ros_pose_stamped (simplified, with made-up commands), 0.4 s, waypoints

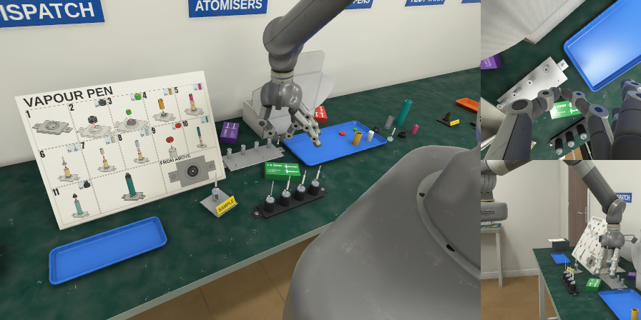R 548 -347 887, -5 -9 -99, -83 -56 9, 0, tips 0 -13 177, 30 112 167, 0 10 179, -30 113 166. Camera 111 259 1354, 55 -56 -61, -68 -73 6
pose: {position: {x: 0.5477, y: -0.3467, z: 0.8866}, orientation: {x: 0.882, y: -0.469, z: -0.004, w: 0.050}}
gripper: {position: 0.0004}
thumb: {thumb_x: 0.0000, thumb_y: -0.0134, thumb_z: 0.1766}
index: {index_x: 0.0303, index_y: 0.1121, index_z: 0.1669}
middle: {middle_x: 0.0000, middle_y: 0.0103, middle_z: 0.1787}
ring: {ring_x: -0.0303, ring_y: 0.1132, ring_z: 0.1657}

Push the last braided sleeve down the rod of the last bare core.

pose: {position: {x: 0.5105, y: -0.2958, z: 0.9524}, orientation: {x: 0.888, y: -0.456, z: -0.006, w: 0.051}}
gripper: {position: 0.0000}
thumb: {thumb_x: 0.0000, thumb_y: -0.0095, thumb_z: 0.1753}
index: {index_x: 0.0303, index_y: 0.1113, index_z: 0.1670}
middle: {middle_x: 0.0000, middle_y: 0.0040, middle_z: 0.1764}
ring: {ring_x: -0.0303, ring_y: 0.1104, ring_z: 0.1675}
